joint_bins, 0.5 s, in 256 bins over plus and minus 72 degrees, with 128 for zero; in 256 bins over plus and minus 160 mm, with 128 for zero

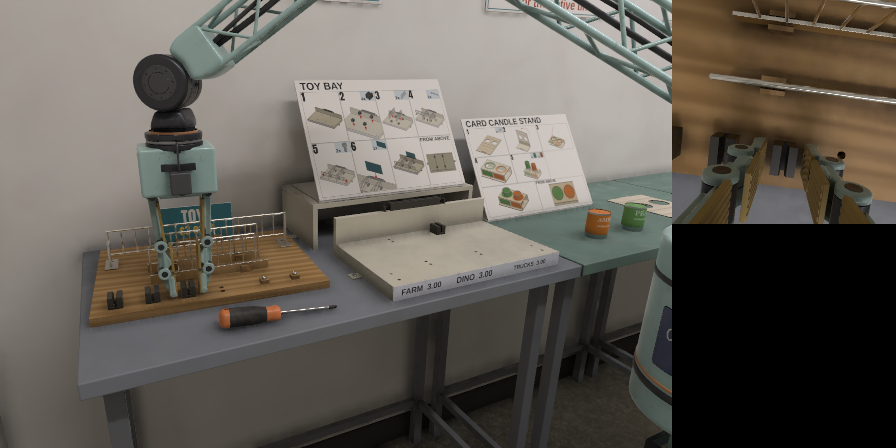R joints 27 56 69 0 54 67, 898 -444 46, 1 0 -100, -100 7 -1, 38. Torso joints 126. Base. Camera 1006 392 411, -41 -86 -31, -90 43 0

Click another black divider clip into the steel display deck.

128 128 128 128 128 128 0 128 128 128 128
